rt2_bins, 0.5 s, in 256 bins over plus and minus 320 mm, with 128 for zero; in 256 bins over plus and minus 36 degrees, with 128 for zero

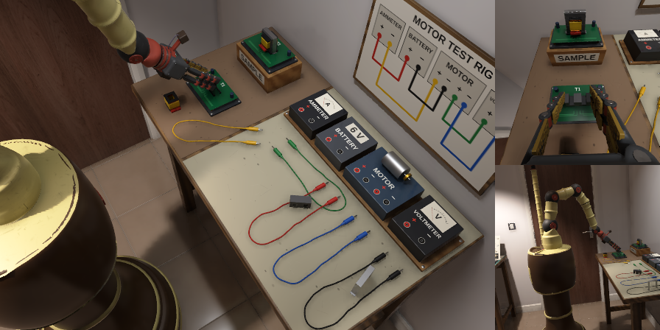R 658 105 923, 69 -12 -72, -16 -99 0, 54. Camera 120 -702 1851, 37 43 -83, 75 -66 -1

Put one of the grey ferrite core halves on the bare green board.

0 128 127 128 128 128 128 173
